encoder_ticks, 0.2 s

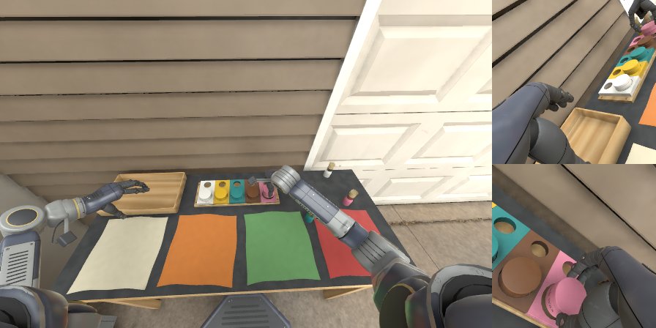R joints 38 42 -77 93 16 -74 45, 543 -122 69, 0 0 -100, 100 -1 0, 47, tips 15 14 124, 24 76 126, 6 77 125, -10 43 56, -22 42 51. L joints 96 43 -66 88 96 -77 -66, 442 387 153, 32 -27 -91, -69 58 -42, 96, tips 15 12 123, 21 -106 124, 4 -106 125, -13 -107 122, -28 -104 102. Torso joints 610. Base. Camera 114 -2 673, 70 -3 -72, -4 -100 0
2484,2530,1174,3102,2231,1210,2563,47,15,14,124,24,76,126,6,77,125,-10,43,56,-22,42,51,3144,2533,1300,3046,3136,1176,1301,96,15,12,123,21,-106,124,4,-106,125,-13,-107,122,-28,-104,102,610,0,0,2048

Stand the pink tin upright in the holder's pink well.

2486,2526,1172,3099,2227,1216,2562,32,16,32,122,23,66,124,6,67,123,-10,43,56,-21,41,51,3144,2533,1300,3046,3136,1176,1301,96,15,12,123,21,-106,124,4,-106,125,-13,-107,122,-28,-104,102,610,0,0,2048
